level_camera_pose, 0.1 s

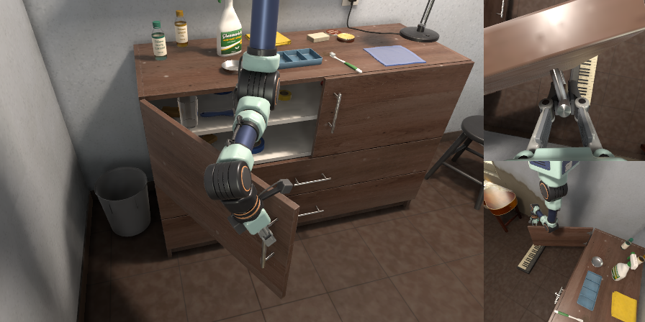R 66 652 543, 37 91 19, 48 -1 -88, 12. Base. Camera 1392, 1 62 78, 100 -1 0
R517663386537591519548499412012 B500500500

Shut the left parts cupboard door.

R527663396535591523556500417000
